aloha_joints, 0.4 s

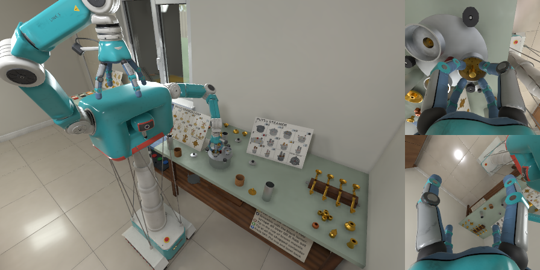R joints 150 55 -106 68 143 -115 -46, 365 -209 786, 0 0 -100, 0 100 0, 126, tips 0 -73 123, 72 0 123, 0 72 123, -72 0 123. L joints 17 77 -49 120 -118 69 -4, 297 403 153, 1 0 -100, 62 -78 0, 36, tips 0 24 123, 25 0 123, 0 -25 123, -25 0 123. Torso joints 600. Base. Camera 873 -485 970, -51 66 -55, 79 61 0
[0.297, 1.349, -0.853, 2.093, -2.062, 1.204, -0.076, 0.29, 0.000, 0.024, 0.123, 0.025, 0.000, 0.123, 0.000, -0.025, 0.123, -0.025, 0.000, 0.123, 2.610, 0.968, -1.858, 1.191, 2.498, -2.011, -0.807, 1.00, 0.000, -0.073, 0.123, 0.072, 0.000, 0.123, 0.000, 0.072, 0.123, -0.072, 0.000, 0.123, 0.600, 0.000, 0.000, 0.000]

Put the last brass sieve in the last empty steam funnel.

[0.367, 1.442, -0.862, 2.170, -1.970, 1.214, -0.489, 0.29, 0.000, 0.025, 0.123, 0.025, 0.000, 0.123, 0.000, -0.025, 0.123, -0.025, 0.000, 0.123, 2.610, 0.968, -1.858, 1.191, 2.498, -2.011, -0.808, 1.00, 0.000, -0.073, 0.123, 0.072, 0.000, 0.123, 0.000, 0.072, 0.123, -0.072, 0.000, 0.123, 0.600, 0.000, 0.000, 0.000]
